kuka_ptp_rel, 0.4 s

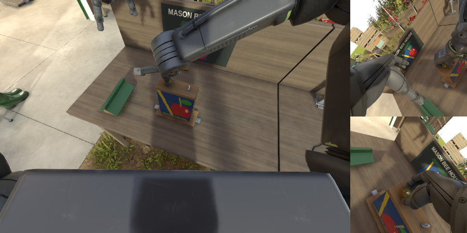R joints 122 11 -117 116 71 -65 106, 454 33 213, -1 0 -100, 100 8 -1, 19, tips 11 23 104, 20 55 105, 5 55 104, -8 36 47, -18 35 42. L joints 130 53 -101 108 109 -67 16, 482 147 403, 0 1 -100, -76 65 0, 81, tips 12 10 103, 20 -89 104, 5 -89 106, -9 -34 56, -18 -32 51. Torso joints 715. Base. Camera 118 0 566, 48 1 -88, 1 -100 0

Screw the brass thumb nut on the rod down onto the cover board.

R: PTP_REL {A1 0.09, A2 0.17, A3 0.02, A4 0.25, A5 -0.03, A6 -0.04, A7 0.07}
R: GRIP(24.9)
R: SET_thumb({thumb_x -5.4, thumb_y -10.6, thumb_z 2.0})
R: SET_index({index_x 0.9, index_y 8.0, index_z 1.1})
R: SET_middle({middle_x -0.2, middle_y 7.3, middle_z 1.2})
L: PTP_REL {A1 -0.33, A2 -0.15, A3 -0.35, A4 0.28, A5 -0.75, A6 0.54, A7 0.81}
L: GRIP(70.0)
L: SET_thumb({thumb_x 0.0, thumb_y -12.2, thumb_z 0.7})
L: SET_index({index_x -0.4, index_y 10.4, index_z 0.4})
L: SET_middle({middle_x 1.1, middle_y 7.5, middle_z -0.9})
